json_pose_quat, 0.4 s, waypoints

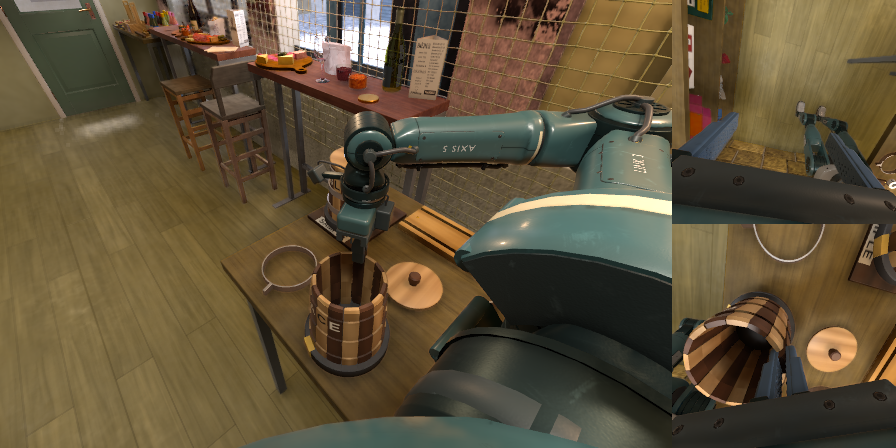R 327 -334 1040, 0 0 -100, 44 -90 0, 7. L 372 412 1297, 0 0 -100, 0 -100 0, 110. Base. Head -43 41. Camera 91 -57 1423, 55 -51 -66, -68 -73 0
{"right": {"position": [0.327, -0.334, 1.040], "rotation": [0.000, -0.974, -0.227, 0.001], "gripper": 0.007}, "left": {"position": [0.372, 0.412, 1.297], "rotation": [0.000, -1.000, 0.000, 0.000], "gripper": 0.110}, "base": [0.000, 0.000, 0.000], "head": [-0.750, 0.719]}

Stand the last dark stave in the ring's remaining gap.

{"right": {"position": [0.327, -0.334, 1.035], "gripper": 0.000}, "head": [-0.748, 0.720]}
